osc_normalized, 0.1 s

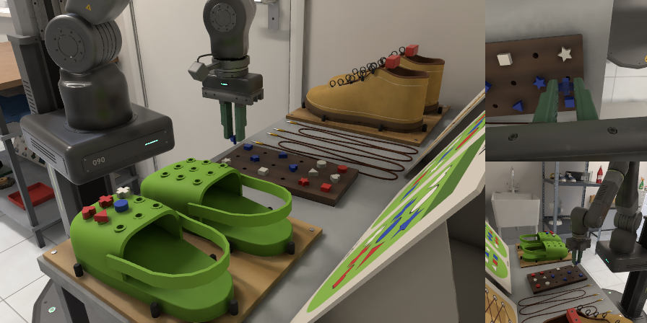R 382 127 61, 0 0 -100, -98 -22 0, 18. Camera 926 -365 365, -65 61 -45, 70 72 -4

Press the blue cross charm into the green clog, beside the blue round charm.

[0.040, -0.114, 0.089, 0.002, 0.000, -0.018, 0.99]
